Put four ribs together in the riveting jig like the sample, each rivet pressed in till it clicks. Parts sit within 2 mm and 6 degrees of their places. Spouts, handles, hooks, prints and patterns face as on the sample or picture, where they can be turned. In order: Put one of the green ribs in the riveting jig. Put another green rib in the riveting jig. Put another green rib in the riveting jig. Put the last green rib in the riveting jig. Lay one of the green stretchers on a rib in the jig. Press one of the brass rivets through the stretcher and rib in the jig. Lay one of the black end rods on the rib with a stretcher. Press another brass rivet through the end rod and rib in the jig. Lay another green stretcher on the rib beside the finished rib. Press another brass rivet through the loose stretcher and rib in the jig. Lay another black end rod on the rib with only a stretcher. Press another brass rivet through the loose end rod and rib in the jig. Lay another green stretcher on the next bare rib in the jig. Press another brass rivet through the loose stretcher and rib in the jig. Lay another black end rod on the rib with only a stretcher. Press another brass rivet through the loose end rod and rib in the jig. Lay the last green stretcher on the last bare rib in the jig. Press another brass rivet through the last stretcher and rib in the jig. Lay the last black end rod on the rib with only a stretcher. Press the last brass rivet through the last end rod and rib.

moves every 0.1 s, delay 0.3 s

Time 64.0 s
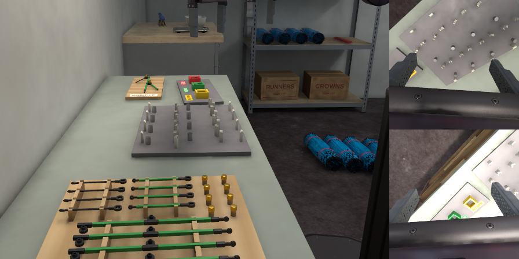C521 R549539585500600500438500421110e635511576 L506539534500600500438500421110e495442467

R501525500e499520500 L501524500e500523502
R501523500e499520500 L501522501e500521502
R502520500e499520500 L502520501e500520502
R502518500e498520500 L502518500e500520501
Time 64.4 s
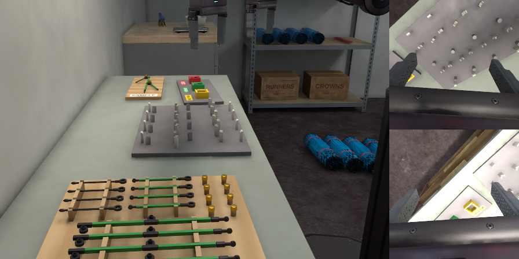C521 R549549585500600500438500422110e635519576 L506549533500600500438500421110e495451467

R502518500e498520500 L502518500e500520501
R501519501e498520500 L501519500e500520501
R501520501e498520500 L501519500e500520501
R501519500e498520500 L501519500e500520501
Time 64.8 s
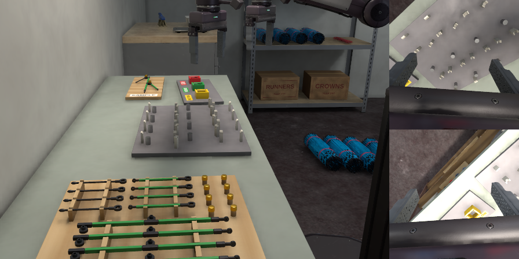C521 R549558585500600500438500421110e635528576 L506558534500600500438500421110e495460467

R501518500e498520500 L501518500e500520501
R502515500e497520500 L501515500e500518500
R502510500e496517500 L502510500e500515500
hold
